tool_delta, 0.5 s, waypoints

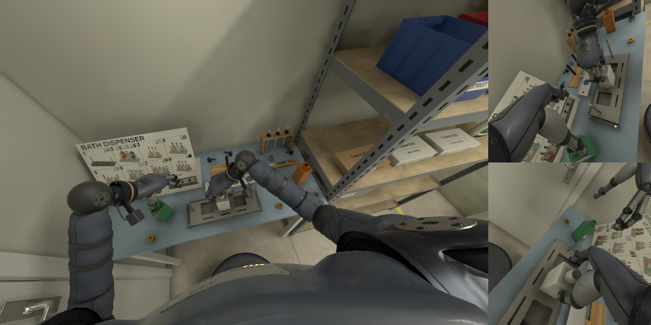R -92 632 270, 1 100 -2, -97 0 -24, 47, tips 15 16 125, 24 78 126, 7 78 126, -10 43 56, -22 42 51. L -267 530 224, 0 100 0, -52 0 -86, 96, tips 15 12 123, 21 -106 124, 4 -106 125, -13 -107 122, -28 -104 102. Base. Camera 739, 0 82 58, 100 0 0

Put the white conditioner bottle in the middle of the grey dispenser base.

R500500501500500500517t500491500i500507500m500508500r500497505l501497504 L500500500
